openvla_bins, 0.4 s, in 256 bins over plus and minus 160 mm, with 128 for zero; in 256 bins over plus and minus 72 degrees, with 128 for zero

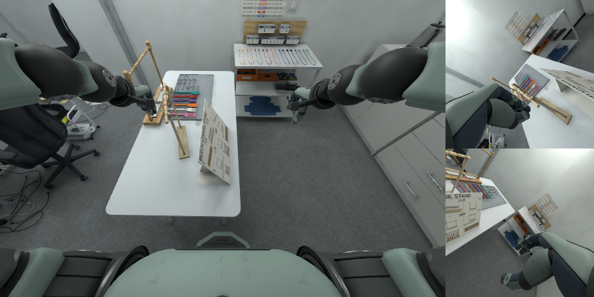R 227 -113 476, 1 49 87, 1 -87 49, 48, tips 13 9 104, 20 69 105, 5 70 105, -9 34 55. L -226 -119 474, 0 49 87, 1 87 -49, 0, tips 12 -35 104, 20 -41 105, 5 -41 105, -9 -34 51. Base. Head 0 55. Camera 807, 0 -57 -82

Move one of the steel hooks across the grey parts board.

128 128 128 128 128 128 153 128 128 128 128 128 128 128 128 128 128 128 128 128 128 128 128 128 128 0 128 128 128 128 128 128 128 128 128 128 128 128 129 104 137 128 128
